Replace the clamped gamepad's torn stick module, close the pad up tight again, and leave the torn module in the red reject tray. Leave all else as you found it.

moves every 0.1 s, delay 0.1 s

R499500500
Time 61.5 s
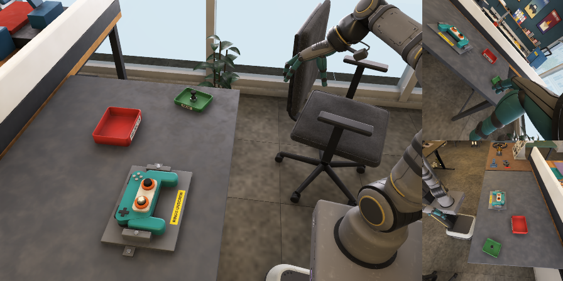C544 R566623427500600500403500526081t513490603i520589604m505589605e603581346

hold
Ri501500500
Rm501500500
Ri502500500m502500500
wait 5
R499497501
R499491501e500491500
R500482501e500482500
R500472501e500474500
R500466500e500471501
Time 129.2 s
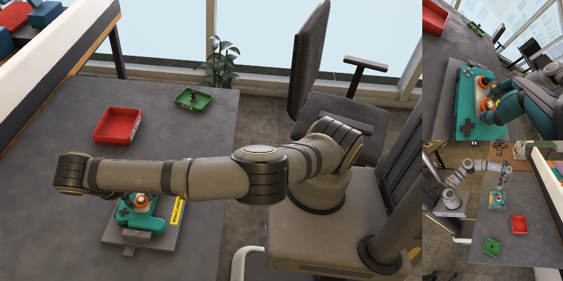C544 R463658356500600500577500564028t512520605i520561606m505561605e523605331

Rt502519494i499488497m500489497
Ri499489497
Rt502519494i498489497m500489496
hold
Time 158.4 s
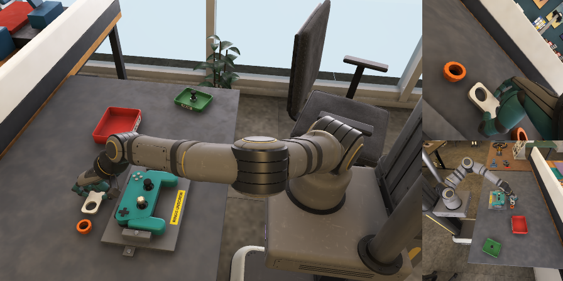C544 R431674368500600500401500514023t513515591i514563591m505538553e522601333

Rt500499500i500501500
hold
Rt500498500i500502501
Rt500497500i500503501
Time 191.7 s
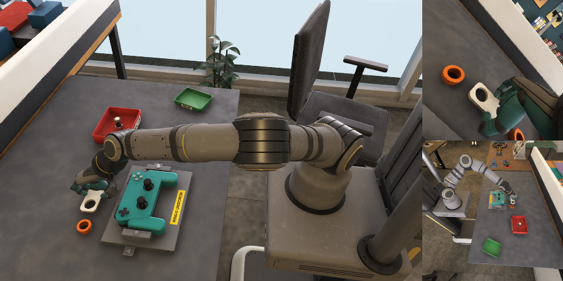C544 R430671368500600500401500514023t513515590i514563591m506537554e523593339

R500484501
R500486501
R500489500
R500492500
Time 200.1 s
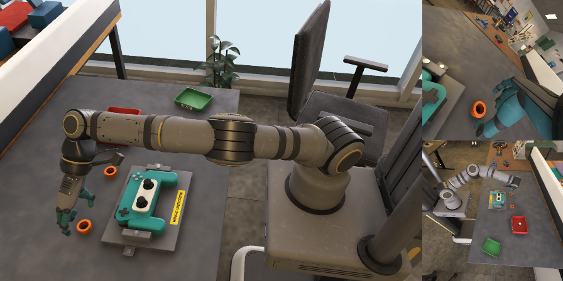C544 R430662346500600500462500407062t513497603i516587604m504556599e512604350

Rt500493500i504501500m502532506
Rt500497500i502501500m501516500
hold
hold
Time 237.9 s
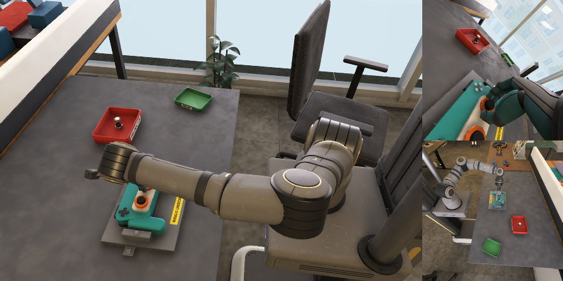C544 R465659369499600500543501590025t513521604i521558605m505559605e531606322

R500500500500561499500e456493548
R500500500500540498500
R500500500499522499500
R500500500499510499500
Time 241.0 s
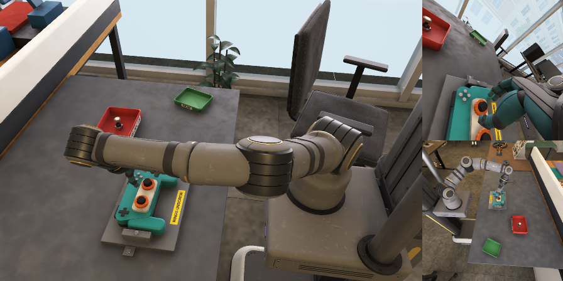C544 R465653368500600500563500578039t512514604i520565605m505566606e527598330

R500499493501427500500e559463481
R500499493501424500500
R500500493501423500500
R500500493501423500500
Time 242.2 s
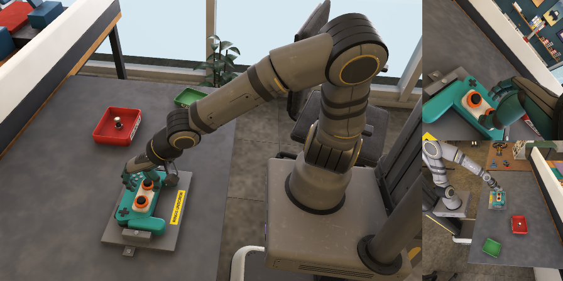C544 R465654362502600500400502506039t512514604i520565605m505566606e555564362

R498495498500459501500
R498496497499456501500e486502503
R497497495498452501500e479506494
R496498494498444502500e468511483
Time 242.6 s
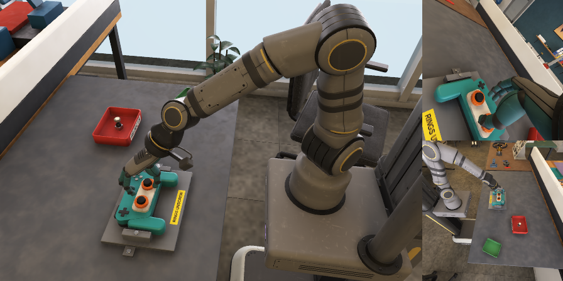C544 R465654361502600501407502463039t512514604i520565605m505566606e552564366

R496498494498436502500e456520474
R497498494498429502500e445531466
R497498493498425501500e439542463
R498498493499423501500e438552463
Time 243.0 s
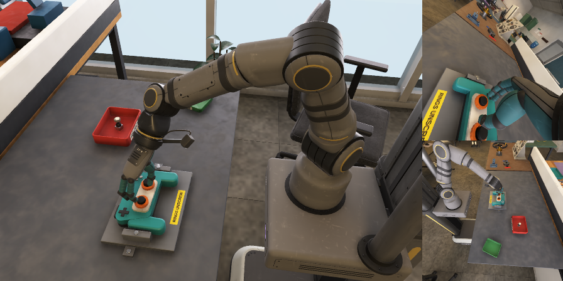C544 R464653359500600500452500412039t512514604i520565605m505566606e538571357

R499499493499423500500e442556471
R501501493500427499500e452551483
R501502494500434499500
R502506496500450498500
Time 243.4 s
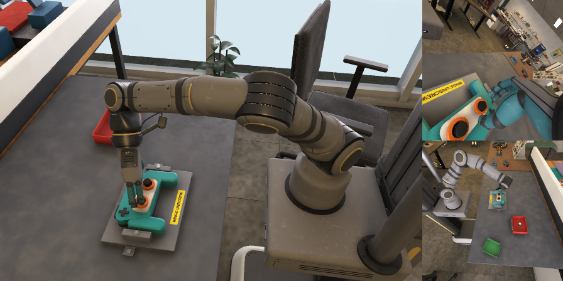C544 R463653356499600500527501404039t512514604i520565605m505566606e522586350

R501511498500467499500
R501515500500482499500
R501517501i500499500m500498500
R500513501t501504501i500495500m500495500
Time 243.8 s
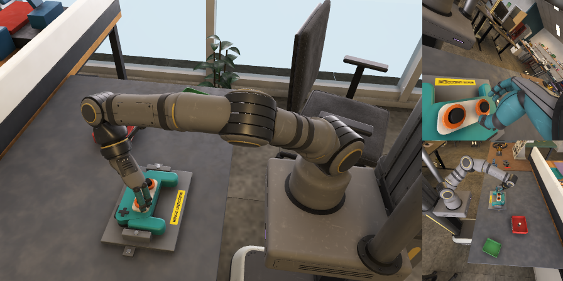C544 R463657356500600500554500416039t512514604i520565605m505565606e518592350

R500508501m500495500
Rt500504500i500495500m500494500
Rt500505500i500495500m500494500
Rt500505500i500497500m500494500
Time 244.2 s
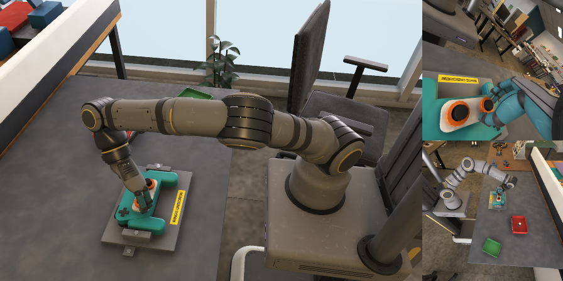C544 R463659356500600500554500416028t513518605i520559606m505558606e517593350

Rt500501500i500499500m500499500
Rt501509498i499495499m500496498
Rt501517495i499492498m500492496
Rt502520494i499489497m500490496
hold
Rt502520494i498489497m500489496
hold
Rt501520494
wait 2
R500500501500516500500
R500500501500533500500
R500500500500554500500
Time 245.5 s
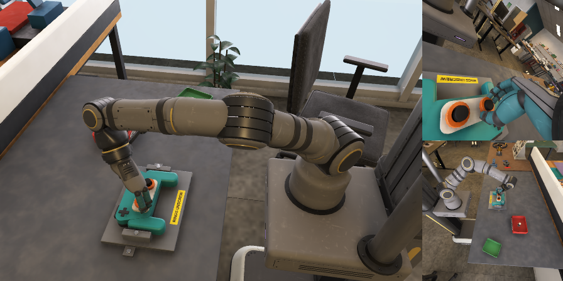C544 R463659356500600500544500410025t513520604i520558605m505557605e519591350

R500500500500569500500
R500499500499578500500
R501499500499583500500
R501500500499584500500
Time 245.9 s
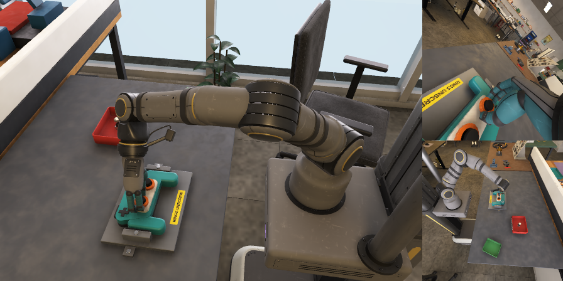C544 R463659356500600501471501404025t513519605i520557605m505556605e530581345

R501500500499585500500
R501500501500585500500
R502500501500585500500
R501500500500580501500
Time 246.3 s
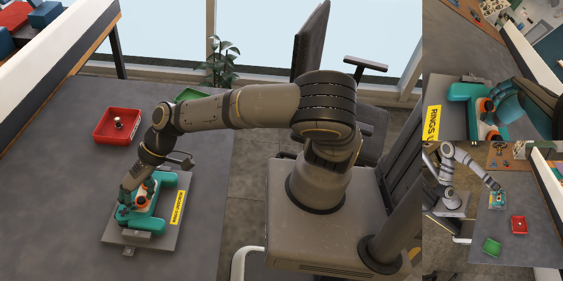C544 R463659356502600500407502463025t511520604i520557605m505557605e547576336

R501499500500575502500t505521494m500490497
R500499499501571503500
R499499499501571502500
R499500498502573501500e501590450
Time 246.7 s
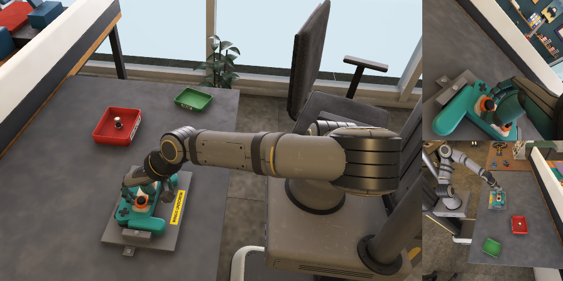C544 R464659356501600498408502539025t512521604i520559605m505558605e557592316

R499501498502578500500e485566473
R500501499502582500500e468535495
R500501500503585499500e453507513
R499501500503586499500t504519494i499488497m500487495e440494527
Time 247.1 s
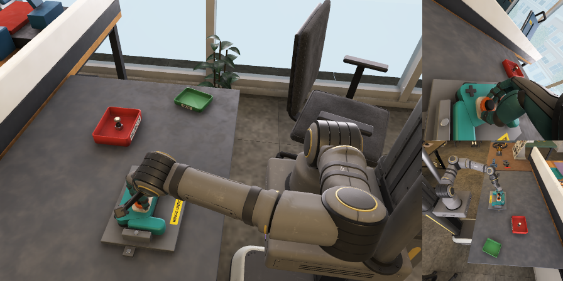C544 R464659355501600497466503594025t512521604i520559605m505559606e550607311

R499500500503586499500e432494537
R499500500503583500500e431495545
R499500500502575499500e438498548
R499499500501562499500t502512497i498492498m500492498e450496546
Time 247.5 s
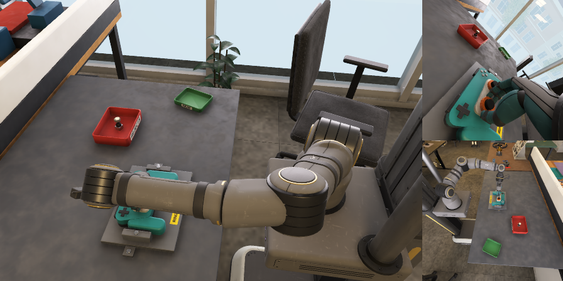C544 R464659355499600500550501587025t513521604i521559605m505558605e531605322

R499499501500541499500t500503500i499498500m500498500
R499499501500522499500t500499500i500501500m500501500
Rt500499500i500501500m500501500
Rt500499500i500502500m500502500
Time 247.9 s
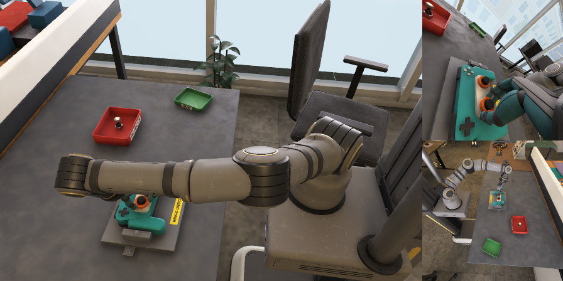C544 R463659355500600500577500564029t512519604i521561606m505560606e523605330

Rt500498500i500502500m500502500
Rt500494500i500505500m500505500
Rt501495500i499504500m500504499
Ri499502500m500502499
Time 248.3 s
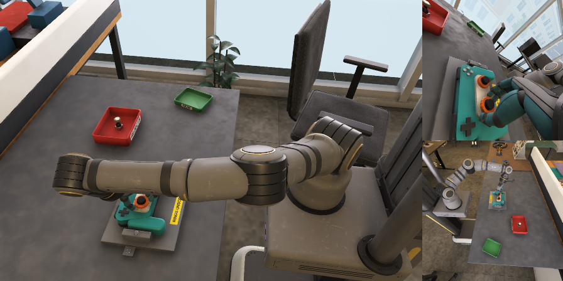C544 R463659355500600500577500564037t512515604i521565606m505565606e522605331

Ri499500500
R500499501500495500500
R500499501500481500500
R500499500500463500500
R501499500500443500500e544475474
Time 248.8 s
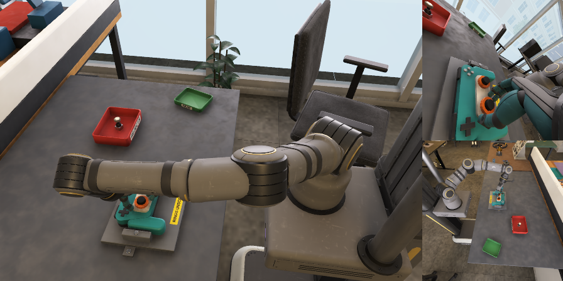C544 R463659355500600500571500570039t513514604i520565606m505565605e525604328

R501499500500429500500
R501499501500420500500
R501499501501416500500e563450497
R502499501501415500500
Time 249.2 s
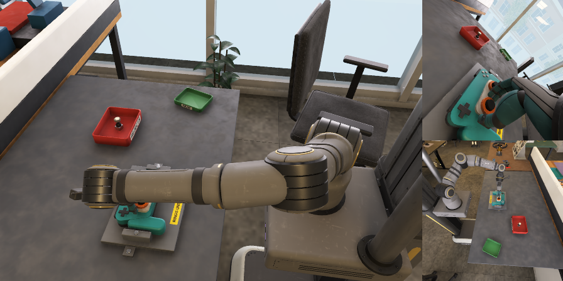C544 R463659355500600499508501600039t513514604i520565606m505565605e542592322

R502500500501414500500
R502501500501414500500
R502502500501419501500
R502502500501434501500
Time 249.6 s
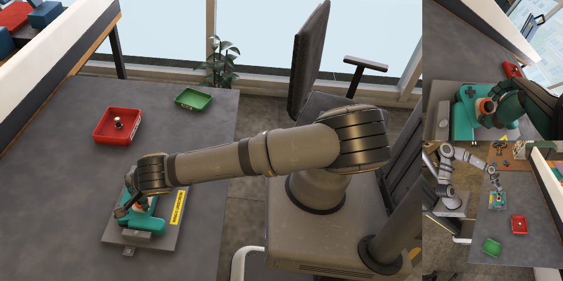C544 R463659356501600499427501569039t513514604i520565606m505565605e554574335

R501501499500451502500
R500499499499463501500
R500499500499469501500
R500498501499471501500
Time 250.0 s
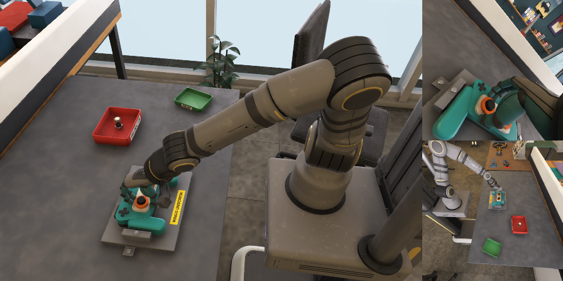C544 R464660355501600500402501521039t513514604i520565606m505565605e553566353

R500497501500473501500
R500497501500474501500
R500497501500475501500i500499500
R499498501500475500500
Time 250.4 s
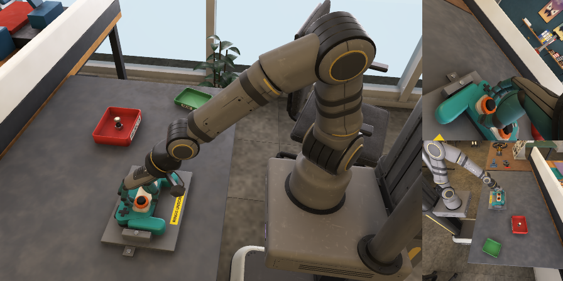C544 R464659356501600500400501493039t513514604i520565606m505565605e552564362

R498498500499475501500
R498498500499475501500
R498499500499475501500
R499499501500472501500e488505496
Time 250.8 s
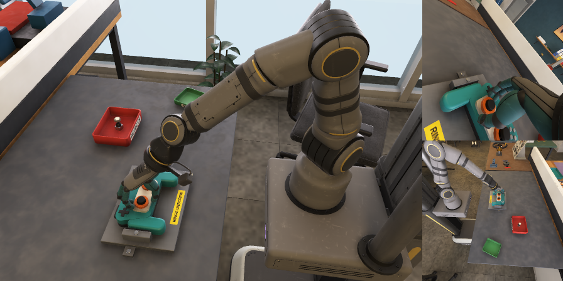C544 R464659356500600500405500468038t513514604i520565606m505565605e549565363

R499500501500457500500e476512486
R499500501500440500500e460523474
R498499501499426500500e446536464
R498499501499419501500e437550460
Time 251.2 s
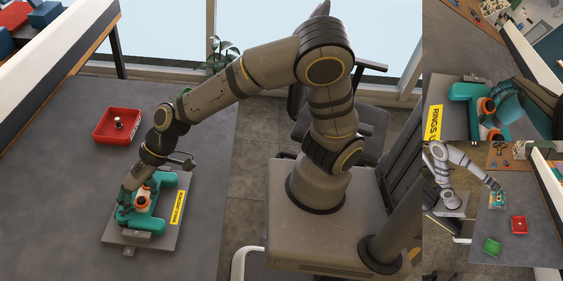C544 R464659356501600500429501429038t513514604i520565606m505565605e540570357

R499499501499416501500e436562462
R501500501499416500500
R502501501500423499500
R502501501500434498500t500503500i500497500m500498501
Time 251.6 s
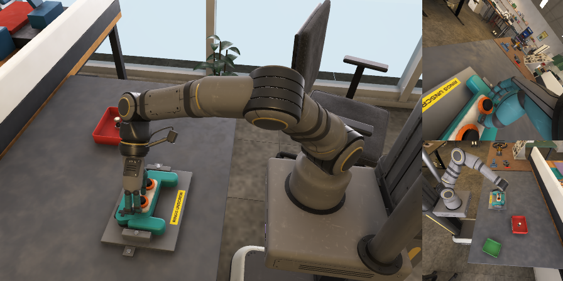C544 R463659356499600500508500400038t513514604i520565606m505565605e522587349

R502501502500455498500t500505500i500494500m500496501
Ri500494500m500495500
Rt500504500i500494500m500494500
Rt500504500i500499500m500494500
